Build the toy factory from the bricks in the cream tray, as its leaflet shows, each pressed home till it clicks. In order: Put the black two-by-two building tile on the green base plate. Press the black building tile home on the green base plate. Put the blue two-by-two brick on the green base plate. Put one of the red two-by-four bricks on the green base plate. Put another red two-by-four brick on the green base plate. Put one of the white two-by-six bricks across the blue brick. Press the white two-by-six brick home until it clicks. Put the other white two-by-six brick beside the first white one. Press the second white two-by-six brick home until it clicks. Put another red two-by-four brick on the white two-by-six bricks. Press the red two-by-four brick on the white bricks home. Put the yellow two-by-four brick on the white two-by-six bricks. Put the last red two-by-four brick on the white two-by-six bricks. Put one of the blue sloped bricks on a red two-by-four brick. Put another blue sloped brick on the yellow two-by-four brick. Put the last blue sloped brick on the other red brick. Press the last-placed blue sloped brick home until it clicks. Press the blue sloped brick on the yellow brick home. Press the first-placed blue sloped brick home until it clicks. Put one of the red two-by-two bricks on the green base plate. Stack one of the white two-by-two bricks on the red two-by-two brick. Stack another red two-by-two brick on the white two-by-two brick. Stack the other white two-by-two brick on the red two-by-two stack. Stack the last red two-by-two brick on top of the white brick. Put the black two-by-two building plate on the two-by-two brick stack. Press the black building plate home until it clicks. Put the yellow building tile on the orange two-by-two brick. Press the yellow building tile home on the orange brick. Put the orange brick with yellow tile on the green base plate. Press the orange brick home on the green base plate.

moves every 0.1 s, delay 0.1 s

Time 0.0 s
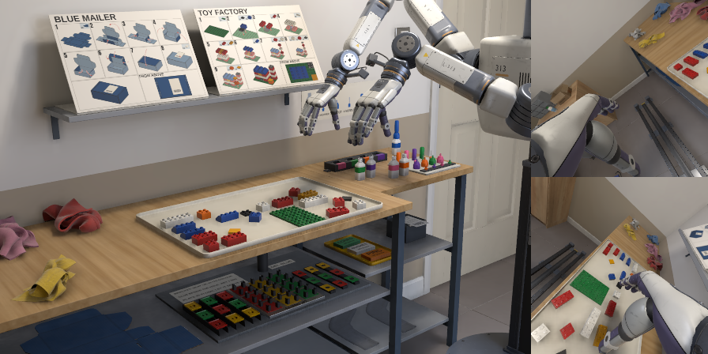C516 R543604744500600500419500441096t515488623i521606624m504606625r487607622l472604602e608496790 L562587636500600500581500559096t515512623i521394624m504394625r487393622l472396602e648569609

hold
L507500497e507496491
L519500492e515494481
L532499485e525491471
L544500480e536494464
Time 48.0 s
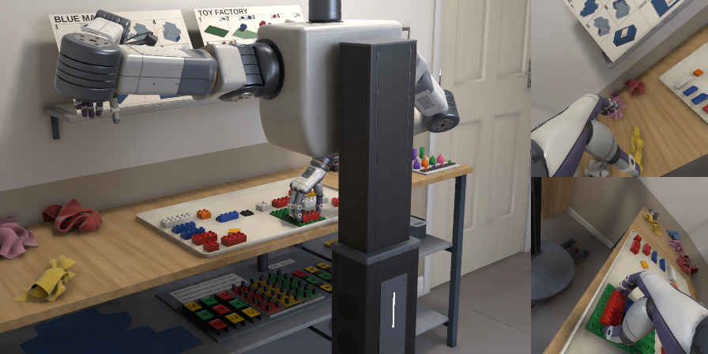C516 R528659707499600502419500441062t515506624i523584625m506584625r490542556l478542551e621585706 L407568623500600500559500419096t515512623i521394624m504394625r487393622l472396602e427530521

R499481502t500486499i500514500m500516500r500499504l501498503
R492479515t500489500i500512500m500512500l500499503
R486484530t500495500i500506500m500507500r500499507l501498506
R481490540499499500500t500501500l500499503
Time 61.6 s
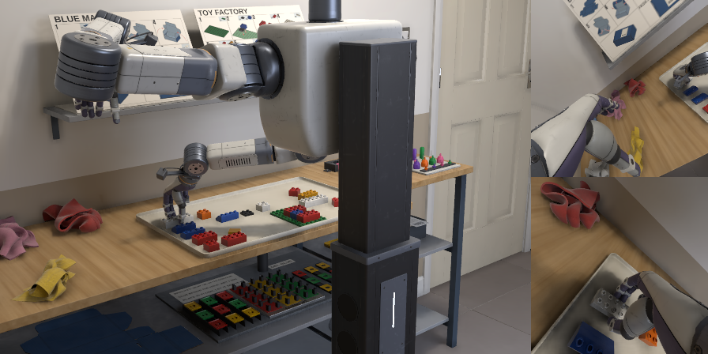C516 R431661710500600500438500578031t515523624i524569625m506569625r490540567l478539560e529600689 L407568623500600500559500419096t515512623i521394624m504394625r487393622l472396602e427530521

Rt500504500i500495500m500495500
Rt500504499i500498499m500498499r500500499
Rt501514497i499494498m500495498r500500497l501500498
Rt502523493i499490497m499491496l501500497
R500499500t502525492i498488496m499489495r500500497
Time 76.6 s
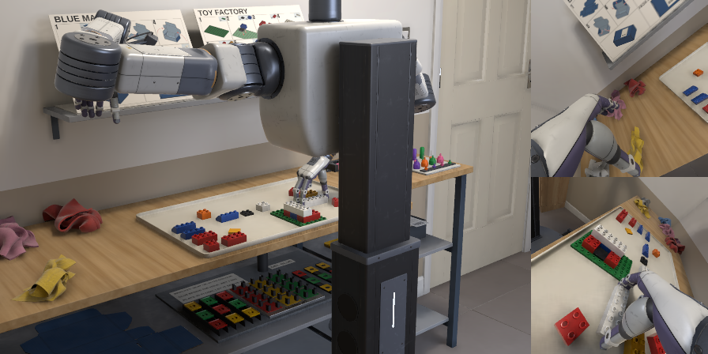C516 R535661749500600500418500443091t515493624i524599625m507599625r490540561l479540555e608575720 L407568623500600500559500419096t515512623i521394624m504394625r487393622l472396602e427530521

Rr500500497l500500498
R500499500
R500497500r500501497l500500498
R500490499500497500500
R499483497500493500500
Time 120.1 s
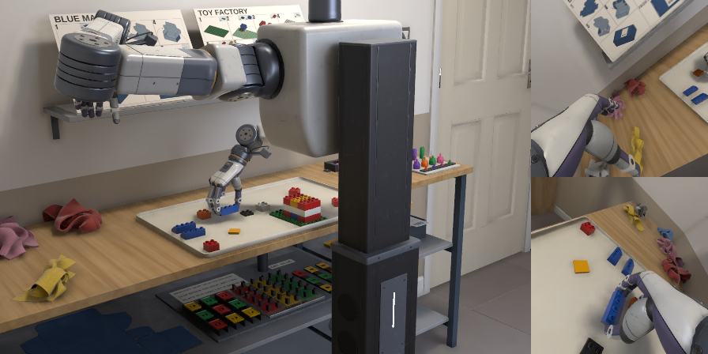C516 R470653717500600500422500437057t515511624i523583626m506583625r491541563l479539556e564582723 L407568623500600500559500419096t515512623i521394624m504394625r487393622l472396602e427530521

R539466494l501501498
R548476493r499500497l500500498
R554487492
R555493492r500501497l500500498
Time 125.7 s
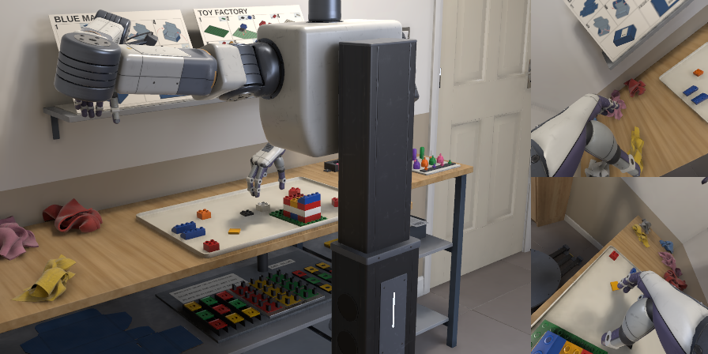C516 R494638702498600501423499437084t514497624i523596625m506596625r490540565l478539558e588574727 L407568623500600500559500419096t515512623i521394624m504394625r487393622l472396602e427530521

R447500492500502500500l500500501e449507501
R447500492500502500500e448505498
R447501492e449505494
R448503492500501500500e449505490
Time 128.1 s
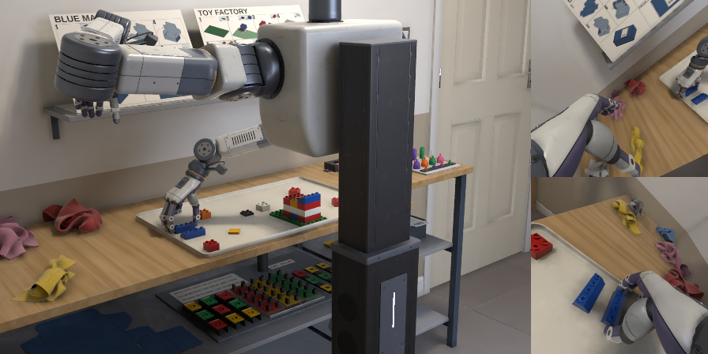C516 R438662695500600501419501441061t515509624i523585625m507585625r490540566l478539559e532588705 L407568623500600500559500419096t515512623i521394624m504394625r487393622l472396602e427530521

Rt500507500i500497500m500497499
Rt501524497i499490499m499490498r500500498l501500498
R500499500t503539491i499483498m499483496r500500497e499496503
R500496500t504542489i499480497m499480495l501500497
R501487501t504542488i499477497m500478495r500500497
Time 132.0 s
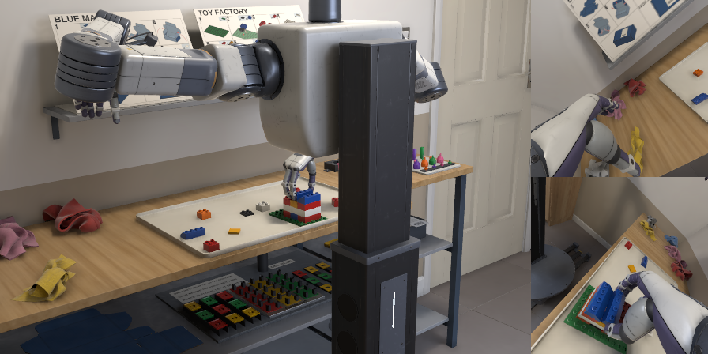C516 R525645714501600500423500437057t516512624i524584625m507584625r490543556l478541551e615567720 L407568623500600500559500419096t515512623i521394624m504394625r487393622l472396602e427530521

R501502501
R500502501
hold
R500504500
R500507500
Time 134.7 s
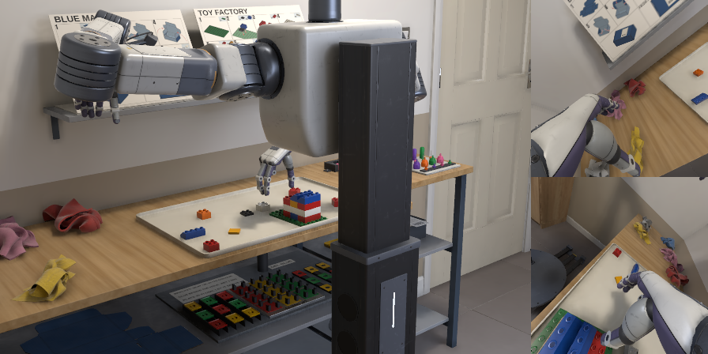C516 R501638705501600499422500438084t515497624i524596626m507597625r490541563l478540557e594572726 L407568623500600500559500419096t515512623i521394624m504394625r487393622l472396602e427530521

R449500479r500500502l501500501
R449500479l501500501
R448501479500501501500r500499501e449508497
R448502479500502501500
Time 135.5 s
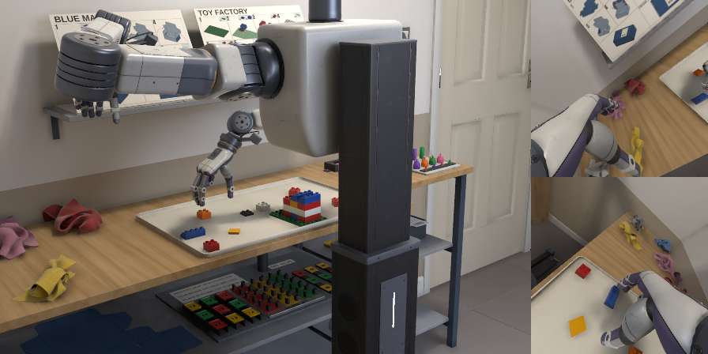C516 R457641687500600499419500441083t515497624i524595626m507596625r490540566l479540559e551581720 L407568623500600500559500419096t515512623i521394624m504394625r487393622l472396602e427530521

R469526487
R482528492500501501500e481511484
R492523497
R498516500
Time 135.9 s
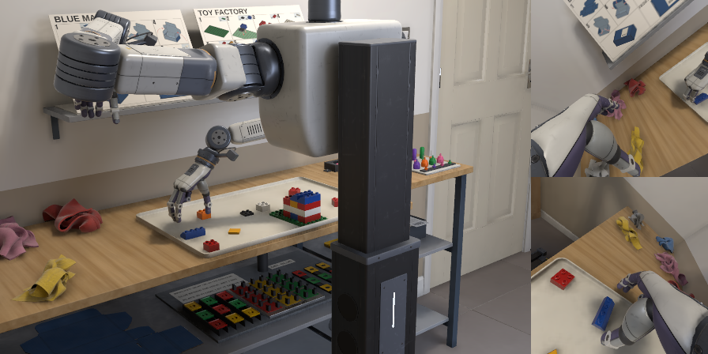C516 R445652683500600500419500442083t515497624i524595626m507596625r490540566l479540559e542586713 L407568623500600500559500419096t515512623i521394624m504394625r487393622l472396602e427530521

R500509500
hold
R500500500
hold
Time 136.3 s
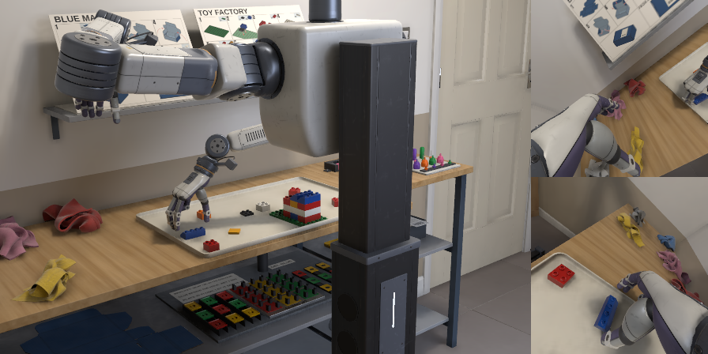C516 R445655683500600500419500442083t515497624i524595626m507596625r490540566l479540559e542587712 L407568623500600500559500419096t515512623i521394624m504394625r487393622l472396602e427530521

R501501501t500507500i500496500m500495500
R501511501
R501520501500500499500t500507500i500496500m500495500
R501518500t500506500i500496500m500495500
R500510500t500506500i500496500m500495500
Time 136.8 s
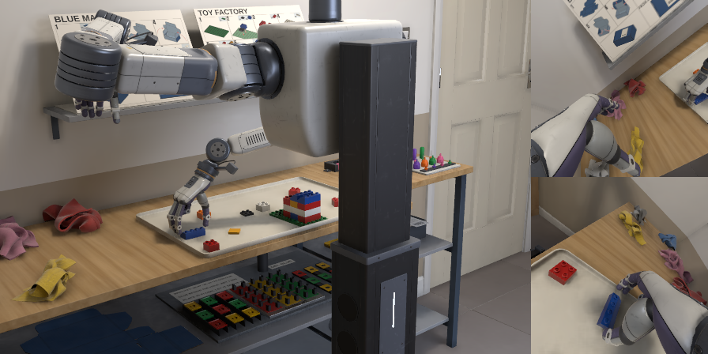C516 R446660683500600500419500442071t515505624i524591626m507591625r490540566l479540559e541590710 L407568623500600500559500419096t515512623i521394624m504394625r487393622l472396602e427530521

Rt499506500i500496500m500495500
Rt500505500i500495500m500495500
Rt500505500i500495500m500495500
Rt500500501i499500500m499500500
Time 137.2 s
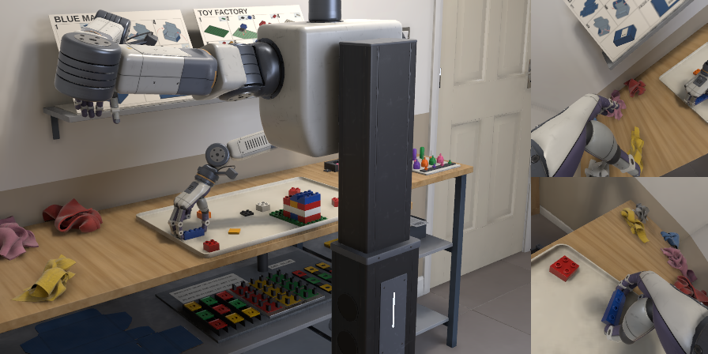C516 R446662683500600500419500442061t515510624i524586625m507586626r490540566l479540559e541590709 L407568623500600500559500419096t515512623i521394624m504394625r487393622l472396602e427530521

Rt501515499i499494500m500494499r500500499l500500499
Rt502532494i499486499m500486497r500500497l500500497
R500499500t503543488i499479497m500479495
R500497500t503540489m499479495r500500497l501501498
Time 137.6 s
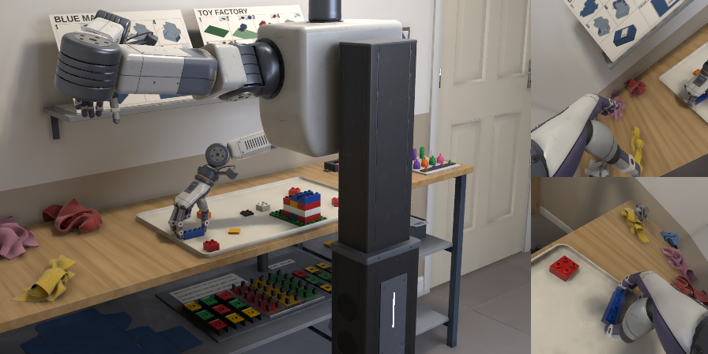C516 R446662683500600500419500442058t515512624i524585626m507585625r490540564l478540557e541590710 L407568623500600500559500419096t515512623i521394624m504394625r487393622l472396602e427530521

R501488501t503541488i498477497m499477494r500500497l501501498
R503478502l501501498
R512468506r500500497l500500498
R522464512500499500500e524481525
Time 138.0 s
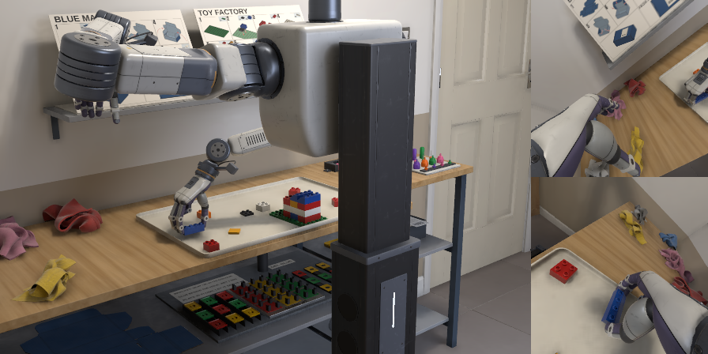C516 R447655683500600500419500442057t515513625i524585625m507585625r490540561l479541555e544587714 L407568623500600500559500419096t515512623i521394624m504394625r487393622l472396602e427530521

R533469518r500501497l500500498
R541477522500499500500
R545485524
R547490525500498500500r500501498l500501498
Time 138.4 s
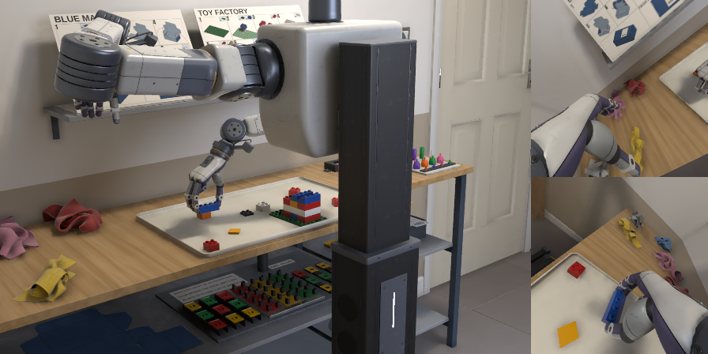C516 R462643691500600501419500441057t515513625i524585625m507585625r490541558l478541553e561580723 L407568623500600500559500419096t515512623i521394624m504394625r487393622l472396602e427530521

R547495524
R547497525499498499500e546488508
R547499525r500502499
R547500526
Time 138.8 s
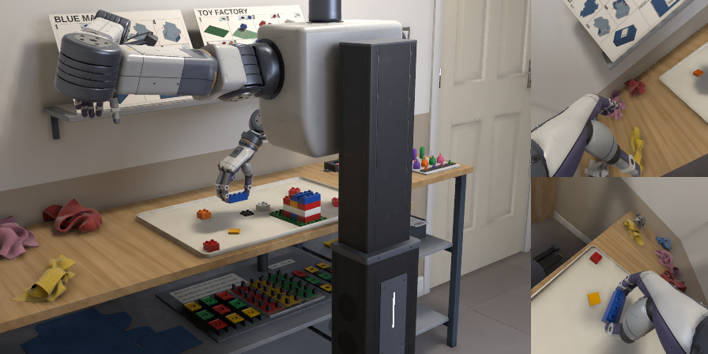C516 R482640702500600500421500439057t515513625i524585625m506585625r490542556l478542551e581576726 L407568623500600500559500419096t515512623i521394624m504394625r487393622l472396602e428530521

R547501525500498500500
R547500524
R546500524
R543501523500499499500e535486495
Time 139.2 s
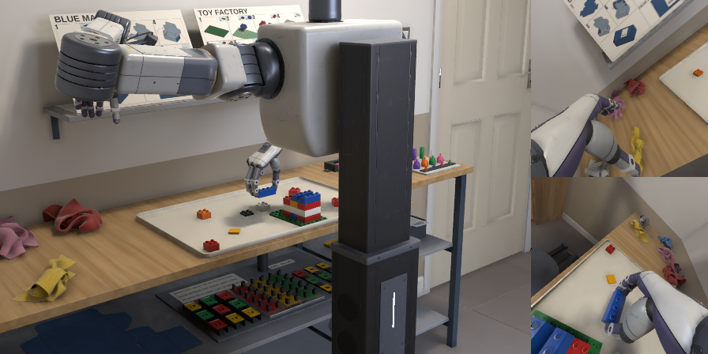C516 R502640712499600500422500438057t515513625i524585625m506585625r490543556l478542551e600572724 L407568623500600500559500419096t515512623i521394624m504394625r487393622l472396602e428530521

R537502520e527487495
R529504516
R519507510
R510508505500499500500
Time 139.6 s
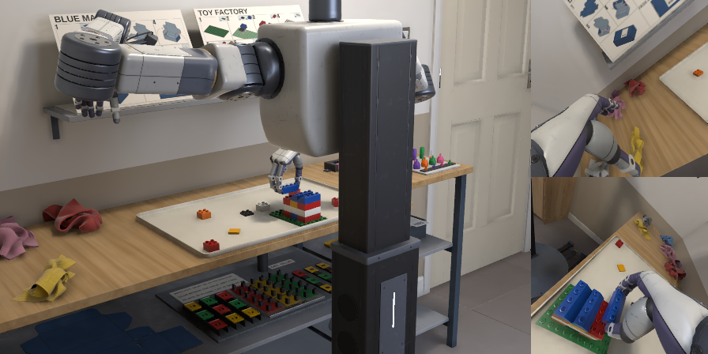C516 R517642719500600500422500437057t515513625i524585625m506585625r490543556l478542551e610568722 L407568623500600500559500419096t515512623i521394624m504394625r487393622l472396602e428530521

R503506502
hold
hold
hold
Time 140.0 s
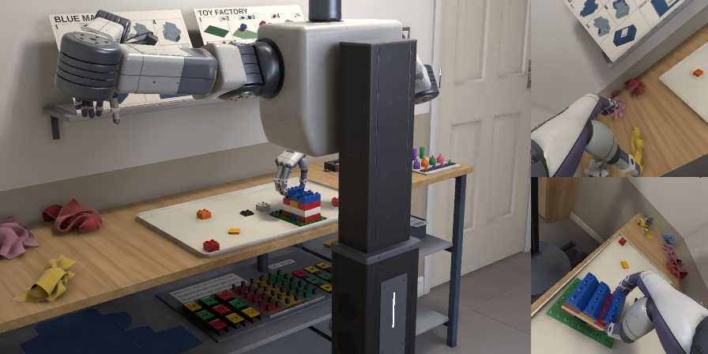C516 R518644720500600501423500436057t515513625i524585625m506585625r490543556l478542551e610569722 L407568623500600500559500419096t515512623i521394624m504394625r487393622l472396602e428530521

R502501499499500499500
R504502499499499499500
R503503500
R501502500
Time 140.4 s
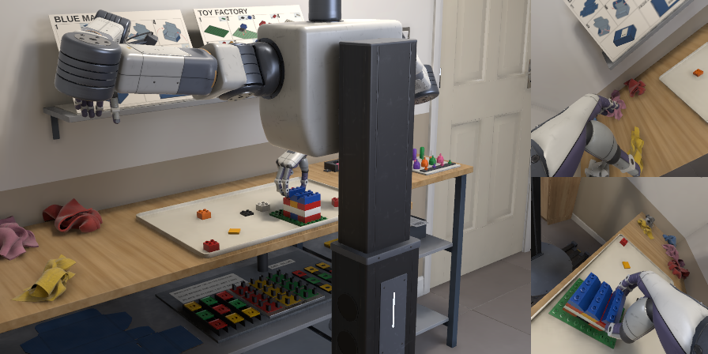C516 R520644720501600500423500436057t515513625i524585625m506585625r490543556l478542551e610569722 L407568623500600500559500419096t515512623i521394624m504394625r487393622l472396602e427530521

R500502499
R500501498
R500501498
R501501499
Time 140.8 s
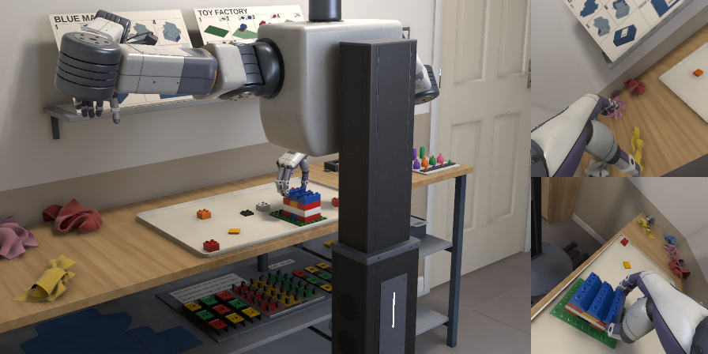C516 R520645720501600500424500436057t514513624i524585625m507585625r490543556l478542551e610569722 L407568623500600500559500419096t515512623i521394624m504394625r487393622l472396602e427530521

hold
R502502501
R501502501
R500502501
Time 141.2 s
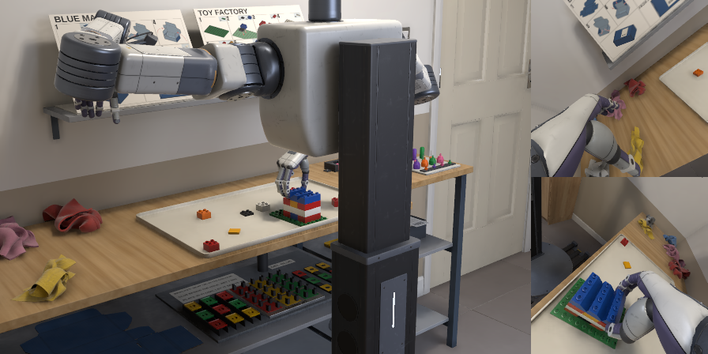C516 R520645720500600500423500436057t515513624i523585625m506585625r490543556l478542551e610569721 L407568623500600500559500419096t515512623i521394624m504394625r487393622l472396602e427530521

hold
R500503500
R500507500
R500510500
R500513500
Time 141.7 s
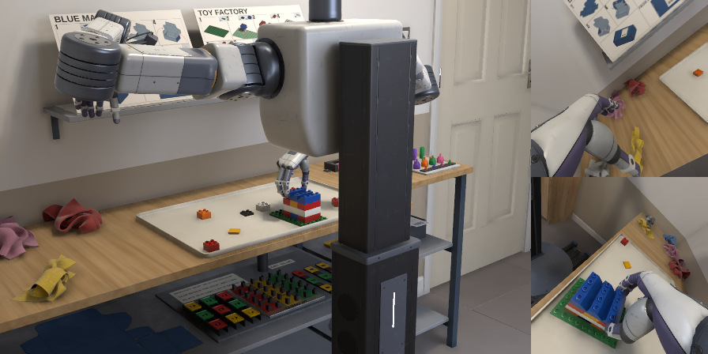C516 R520645720500600500423500436057t515512624i523584625m506584625r490543556l478542551e610569721 L407568623500600500559500419096t515512623i521394624m504394625r487393622l472396602e427530521

R500514500t502542487m499479496
R501512500t503543487
hold
R501507501
R501502501
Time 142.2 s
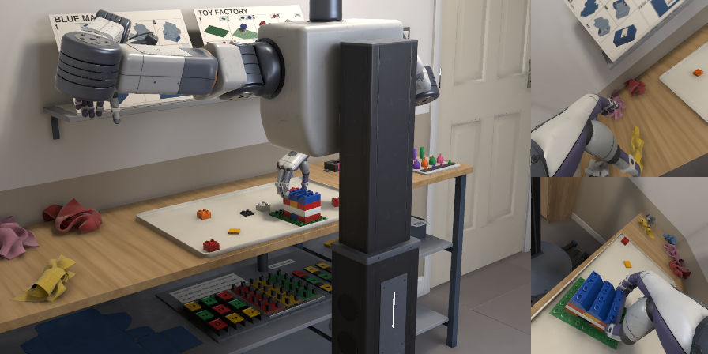C516 R520646720500600500423500436057t515512624i523584625m506584625r490543556l478542551e610570721 L408568623500600500559500419096t515512623i521394624m504394625r487393622l472396602e428530521

R501501501
hold
hold
R500501500t502533493i499483498m500483496
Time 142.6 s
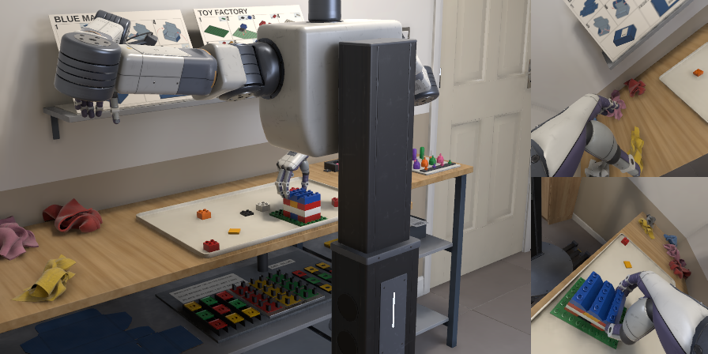C516 R520646720500600500423500436057t515512624i523584625m506584625r490543556l478542551e610570721 L407568623500600500559500419096t515512623i521394624m504394625r487393622l472396602e427530521

Rt501511499i500494500m500494499
R500500501t500499500i500501500m500501500
R501498501t500497500i500503500m500503500
R500491500t500496500i500505500m500505500
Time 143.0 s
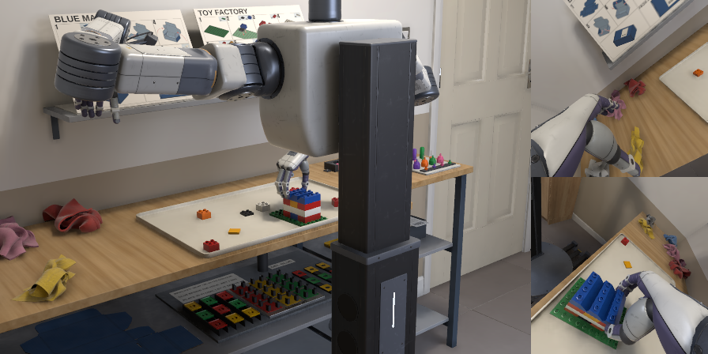C516 R520646720501600500423500436061t515510624i523586625m506586625r490543556l478542551e610570721 L407568623500600500559500419096t515512623i521394624m504394625r487393622l472396602e427530521

R498482498499500501500t500487500i500512500m500512500r500498504l500499504
R492478494497500504500t500491500i500508500m500508500l500499503
R486480490495500506500t500495500i500501500m500501500r500498507l501498506
R483489487495500506500t500501500r500500504l500500503
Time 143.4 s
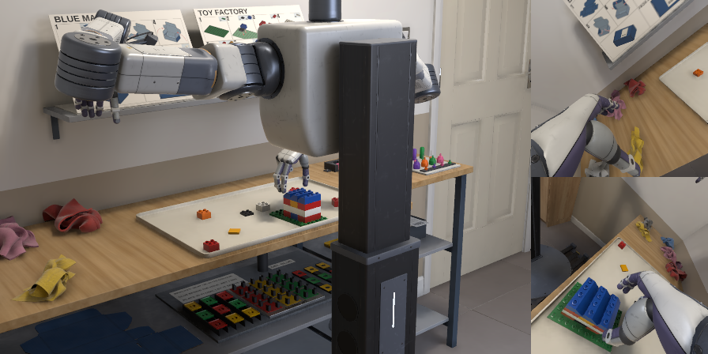C516 R517638718497600497424496436081t515500624i523596625m506596625r490541559l478541554e611568722 L407568623500600500559500419096t515512623i521394624m504394625r487393622l472396602e427530521

R483497487495500506500r500500502l500500503e493504502
R487502490r500500502l500500502e493504502
R492504495499500502500i500499500
R496506497499500501500r500500502
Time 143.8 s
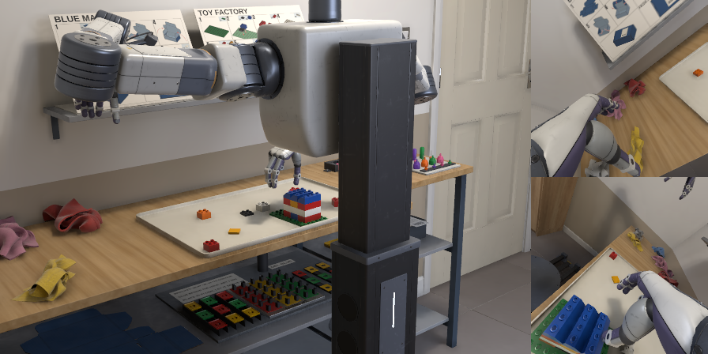C516 R511637713490599492424487436077t515501624i523593626m506593625r490541563l478540558e608570722 L407568623500600500559500419096t515512623i521394624m504394625r487393622l472396602e427530521

R499508499r500500502l501500501
R500512500
R500514500r500499501
R501516500t500501500l500499501
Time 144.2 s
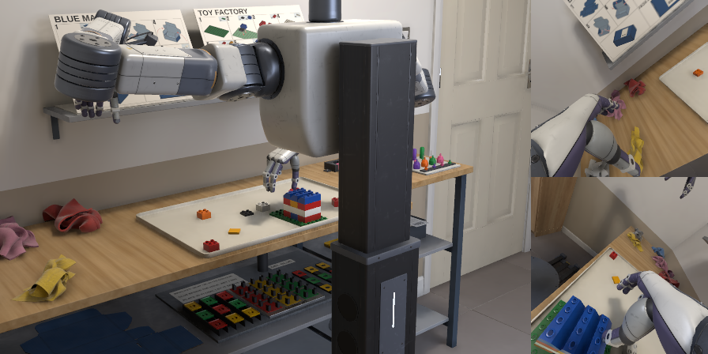C516 R510640713489599491424486436078t516500624i523592626m506593625r490541566l479540559e607572722 L407568623500600500559500419096t515512623i521394624m504394625r487393622l472396602e427530521

R502521500
R502523501t499503501
R503523501
Rt498504501
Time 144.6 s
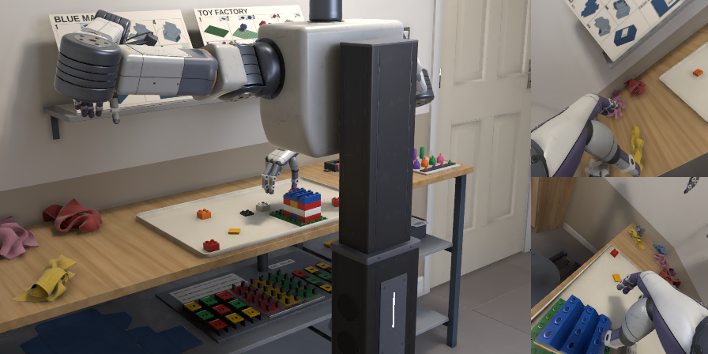C516 R509641713492600494424490436078t517499624i523592626m506593625r490540566l479539560e606572722 L408568622500600501559501419096t515512623i521394624m504394625r487393622l472396602e428530521

R504521501t497504501
R504513500t497505501
R504503500t496505501
R502495500
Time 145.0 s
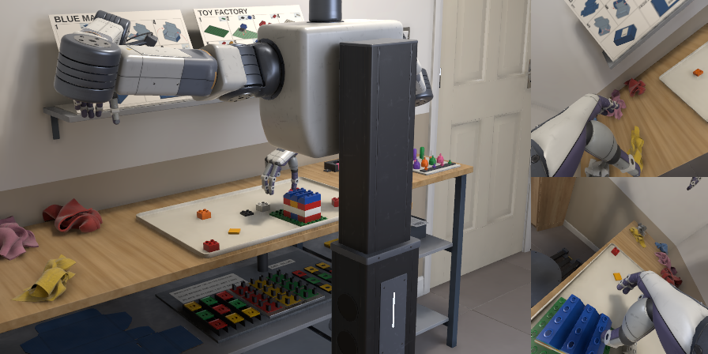C516 R510641713493600495424491436076t516501624i523592626m506593625r490540566l479539560e607571722 L407568622500600500559500419096t515512623i521394624m504394625r487393622l472396602e427530521

R502488498
R510489487t499500500
R518497477t501498500
R514504483t502497500
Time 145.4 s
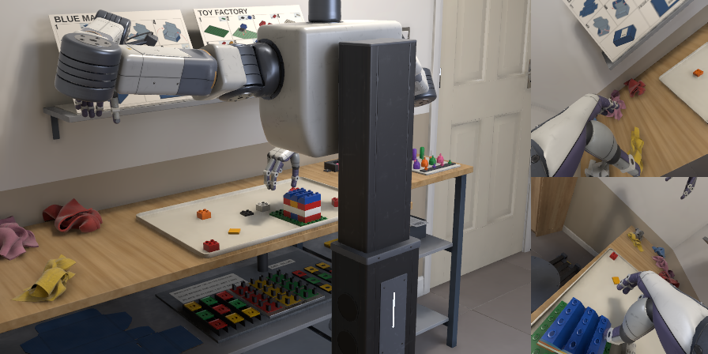C516 R513638709490599491424487436073t513504625i523592626m506593625r490540566l479539560e612570720 L407568623500600500559500419096t515512623i521394624m504394625r487393622l472396602e427530521

R506508494e504497499
R500512500e498500501
R499514501e497506499
R500516500e497508498
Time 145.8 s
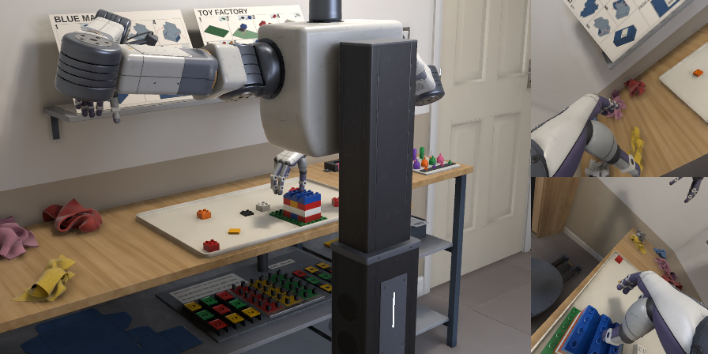C516 R515640707489599491424486436077t517500625i523592626m506593625r490540566l479539560e613570720 L407568623500600500559500419096t515512623i521394624m504394625r487393622l472396602e427530521

R502521500t498501500
R503523501t498503500
R503523502t497504500
hold
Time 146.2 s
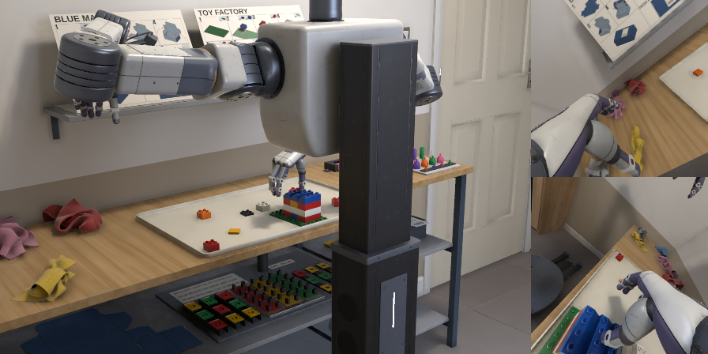C516 R515641706492600495423490436078t517499624i523592626m506593625r490540566l479539560e611570721 L407568622500600501559501419096t515512623i521394624m504394625r487393622l472396602e428529521

R503521500t496504501
R503513500t495503501
R503503500t495503501
R502494500t495503501
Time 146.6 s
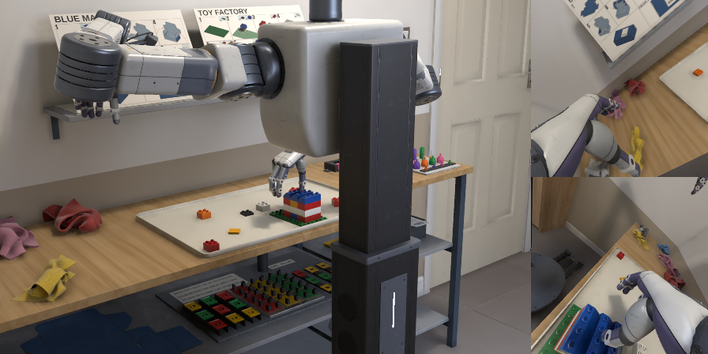C516 R515641707493600495423492436076t516502624i523592626m506593625r490540566l479539560e612570721 L407568622500600500559500419096t515512623i521394624m504394625r487393622l472396602e428530521

R502488498
R510490487t500499500
R517497478t503498500
R514504483
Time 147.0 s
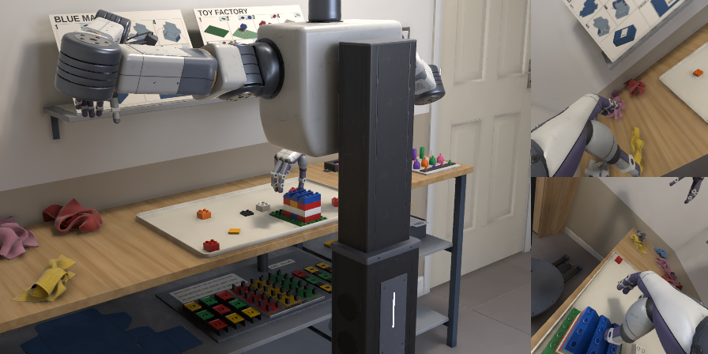C516 R518638703490599491424487436074t513503625i523592626m506593625r490540566l479539560e617568718 L407568623500600500559500419096t515512623i521394624m504394625r487393622l472396602e427530521

R505508494
R500512500
R499514501
R500516500
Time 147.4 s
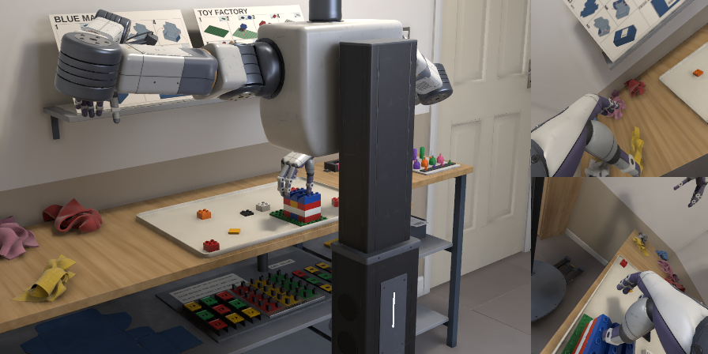C516 R520640700490599491424486436076t516501625i523592626m506593625r490540566l479539560e618568718 L407568623500600500559500419096t515512623i521394624m504394625r487393622l472396602e427529521

R502521500t499500500
R503523501t498501500
R503523502t498503500
hold
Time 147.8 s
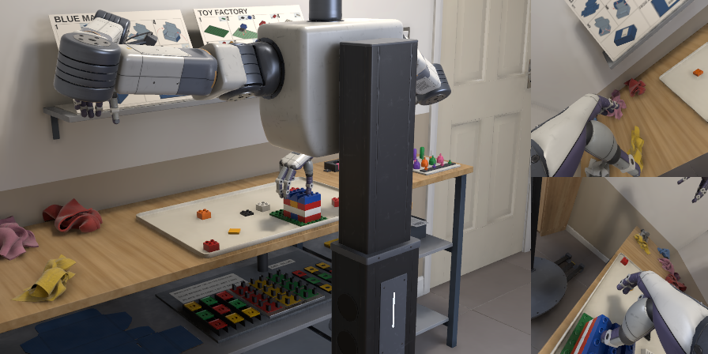C516 R520641700492600495423490436078t516500624i523592626m506593625r490540566l479539560e616569718 L407568622500600501559500419096t515512623i521394624m504394625r487393622l472396602e428529521

R504521501
R504512500e503502498
R503503500t496502501
R501494500
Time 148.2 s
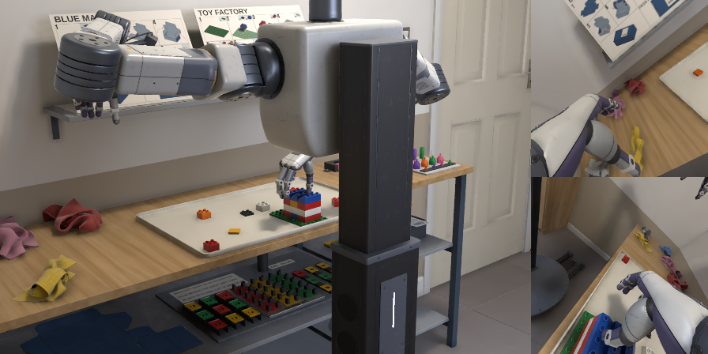C516 R520641700493600495423492436075t515503624i523592626m506593625r490540566l479539560e617567719 L407568622500600500559500419096t515512623i521394624m504394625r487393622l472396602e428530521

R500487500
R500488499t500499500
Rt501499500
hold
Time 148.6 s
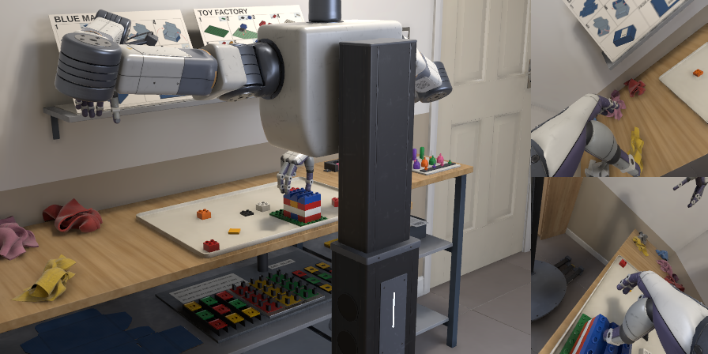C516 R521637700490599491424487436075t514503625i523592626m506593625r490540566l479539560e618566718 L407568623500600500559500419096t515512623i521394624m504394625r487393622l472396602e427530521

Rt501499500
hold
hold
R492497493t500510500i500489500m500488500
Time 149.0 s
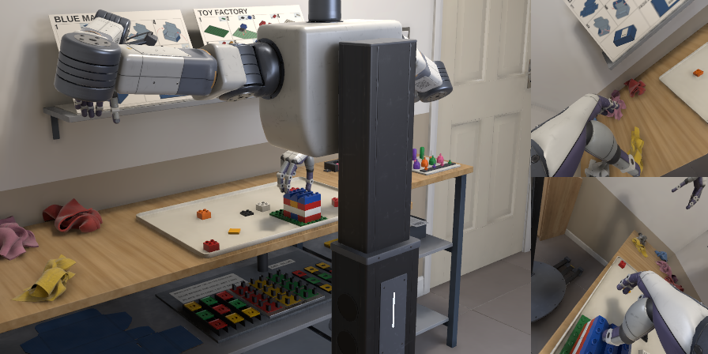C516 R520637701489599491424486436076t515502625i523592626m506593625r490540566l479539560e618566718 L407568623500600500559500419096t515512623i521394624m504394625r487393622l472396602e427530521

R481495485501501499500
R469496477t500510500i500490500m500494500
R460498472502502498500t500502500m500496500
R456500467502502498500t500502500
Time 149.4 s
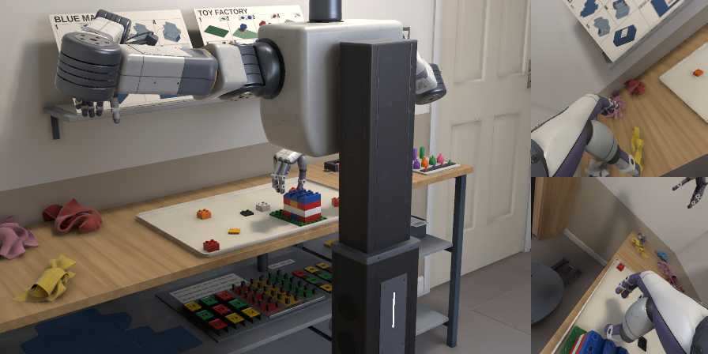C516 R511636694491599492423488437054t515512625i523581626m506582625r490540566l479539560e608571722 L407568623500600500559500419096t515512623i521394624m504394625r487393622l472396602e427530521

R456500466502502498500t500502500i500498500
R456500467502503498500t501514498i500492499m500493498r500501498l500501498e449518506
R457500467502503498500t500504499i500498499m500498499r499500500l500500499
R456501467502503498500t500498500i500503500m500502500r500500501l501500500
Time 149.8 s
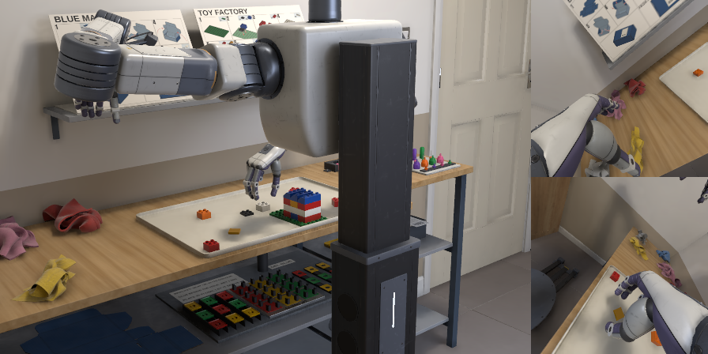C516 R492636680494600495421492439041t515520624i523575625m506576624r490540565l478539559e586579724 L407568623500600500559500419096t515512623i521394624m504394625r487393622l472396602e427530521

R456504466502502498500
R457508467502502498500l500500501
R458512468502502498500
R462519471502502498500t500499500
